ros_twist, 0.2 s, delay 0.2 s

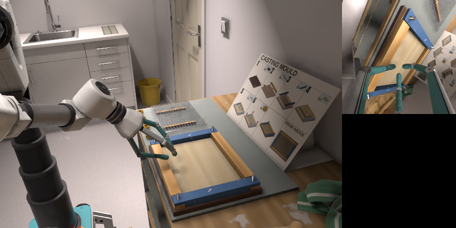R 476 -350 948, 66 0 -75, 75 0 66, 23, tips 0 -18 199, 15 9 199, -16 9 200. Base. Camera 315 -1049 1459, 21 86 -47, 96 -27 -6

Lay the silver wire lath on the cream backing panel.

twist: {linear: {x: 0.002, y: 0.000, z: 0.006}, angular: {x: -0.02, y: 0.04, z: 0.02}}
gripper: {position: 0.024}
thumb: {thumb_x: 0.000, thumb_y: 0.000, thumb_z: 0.000}
index: {index_x: 0.000, index_y: 0.000, index_z: 0.000}
middle: {middle_x: 0.000, middle_y: 0.000, middle_z: 0.000}
cmd_vel: {linear: {x: 0.000, y: 0.000}, angular: {z: 0.00}}
